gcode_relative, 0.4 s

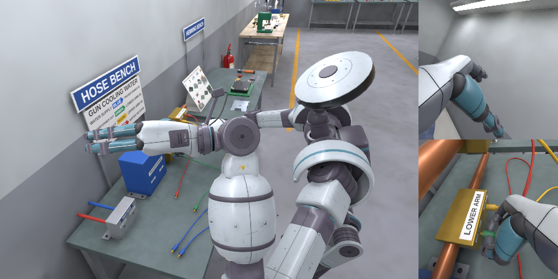R 824 -289 48, 55 18 -82, -11 -95 -28, 2, tips 24 40 133, 27 71 136, 9 56 79. L 568 493 755, 95 -16 -28, -27 -87 -41, 119, tips 21 14 152, 30 -130 154, 6 -130 154. Base. Camera 255 886 1058, 23 -79 -57, -97 -26 -4

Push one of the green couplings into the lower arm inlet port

T1 G91 G1 X8.4 Y0.4 Z0.1 A0.0 B0.0 C0.0 S0.0
